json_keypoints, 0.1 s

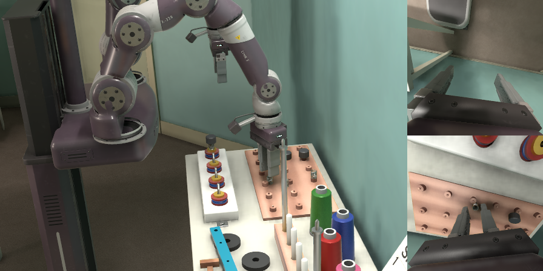R 422 -203 33, 0 0 -100, -41 91 0, 28. L 357 315 121, 0 0 -100, 0 100 0, 94. Base. Camera 198 -1622 776, 4 91 -41, 99 -8 -7
{"right": {"points": [422.7, -203.7, 153.4, 431.9, -225.3, 33.3, 412.6, -181.6, 33.5]}, "left": {"points": [357.2, 314.6, 240.9, 357.1, 371.7, 121.0, 357.1, 257.7, 120.9]}, "base": [0.0, 0.0, 0.000]}

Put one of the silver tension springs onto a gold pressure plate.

{"right": {"points": [423.2, -203.4, 138.9, 432.4, -225.0, 18.8, 413.0, -181.3, 19.0]}, "left": {"points": [357.3, 314.4, 240.9, 357.3, 371.6, 121.0, 357.3, 257.6, 120.8]}, "base": [0.0, 0.1, 0.000]}
